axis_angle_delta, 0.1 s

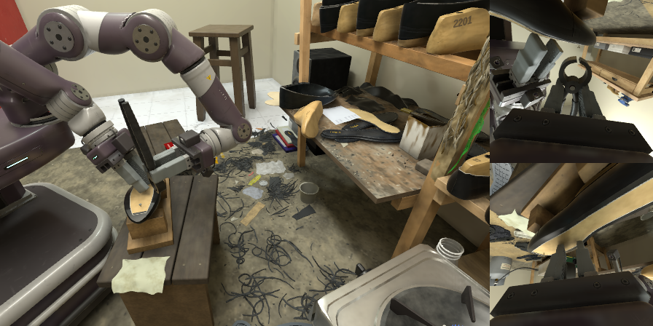R 341 213 405, 56 13 -82, -26 97 -2, 21. L 390 205 458, -33 -94 -6, 94 -33 -1, 29. Camera 791 -95 785, -42 71 -56, 87 50 -3

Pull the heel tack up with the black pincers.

right position: 0.1 0.0 -1.4; rotation: 0.27 0.83 0.49 0.5; gripper: 2.1
left position: -0.3 -0.8 -0.4; rotation: -0.84 0.54 -0.02 0.3; gripper: 0.1
